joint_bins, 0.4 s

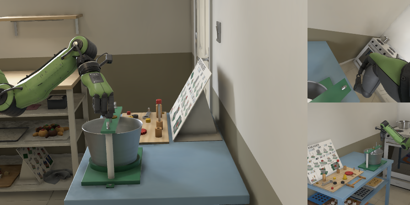R joints 42 37 84 -105 48, 566 -501 215, 1 -1 -100, 38 -93 1, 3, tips 18 33 106, 19 59 108, 7 45 64, -10 42 58. Torso joints 697. Base. Camera 598 -1771 571, 9 97 -24, 99 -10 -3

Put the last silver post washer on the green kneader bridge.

120 119 142 127 122 1 128 128 128 128 128 128 128 128 128 128 128 128 128 128 128 128
